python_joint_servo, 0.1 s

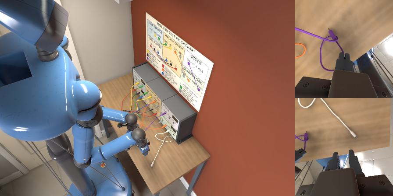R joints 12 -23 132 2 -101 -11, 314 -260 151, 14 0 -99, -1 -100 0, 26. L joints -52 6 91 0 -97 -2, 322 -95 70, 0 0 -100, -81 -58 0, 2. Torso joints 827. Base. Camera 21 -781 1318, 35 57 -74, 85 -52 0
right.servo_j([0.214, -0.394, 2.302, 0.028, -1.768, -0.199])
right.gripper.move(0.026)
left.servo_j([-0.912, 0.102, 1.584, -0.002, -1.687, -0.040])
left.gripper.move(0.002)
torso.move(0.827)
base.move(0.000, 0.000, 0.000)

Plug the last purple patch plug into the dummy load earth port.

right.servo_j([0.212, -0.394, 2.302, 0.027, -1.768, -0.198])
left.servo_j([-0.958, 0.032, 1.685, 0.003, -1.707, -0.010])
left.gripper.move(0.000)
